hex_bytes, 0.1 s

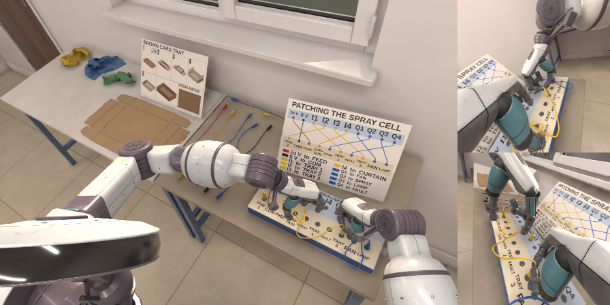R 240 989 429, -18 98 -7, -20 3 98, 0, tips 24 45 134, 28 65 136, 9 56 78. L 116 938 467, 3 99 -14, -98 0 -22, 49, tips 21 -11 153, 22 -106 155, 9 -55 93. Base. Camera 1084, -11 78 62, 99 14 0

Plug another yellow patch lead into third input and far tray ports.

7F37FB8267F58067FEFFF80080080080080080080080080080080080080080080095E800800800800800800800800800800800800
